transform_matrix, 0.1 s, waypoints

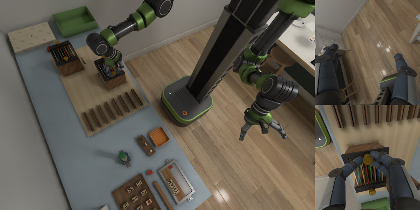R 677 -163 154, 15 -1 -99, 99 -5 15, 16, tips 0 -18 145, 12 15 146, -12 15 146. L 336 535 319, -18 68 -71, 67 -45 -59, 126, tips 0 75 145, 12 -74 147, -12 -74 147. Base. Camera 828 388 917, -30 -30 -91, -83 55 9
right matrix: 0.047 0.988 0.145 0.677 0.999 -0.047 -0.008 -0.163 -0.001 0.146 -0.989 0.154; gripper: 0.016; thumb: 0.000 -0.018 0.145; index: 0.012 0.015 0.146; middle: -0.012 0.015 0.146
left matrix: 0.721 0.670 -0.179 0.336 0.584 -0.448 0.677 0.535 0.373 -0.592 -0.714 0.319; gripper: 0.126; thumb: 0.000 0.075 0.145; index: 0.012 -0.074 0.147; middle: -0.012 -0.074 0.147
base: 0.000 0.000 0.000

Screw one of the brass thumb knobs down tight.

right matrix: 0.903 0.425 0.064 0.678 0.429 -0.894 -0.126 -0.161 0.004 0.142 -0.990 0.154; gripper: 0.001; thumb: 0.000 -0.010 0.142; index: 0.012 0.009 0.144; middle: -0.012 0.007 0.144
left matrix: 0.725 0.667 -0.173 0.336 0.579 -0.454 0.677 0.535 0.373 -0.591 -0.715 0.319
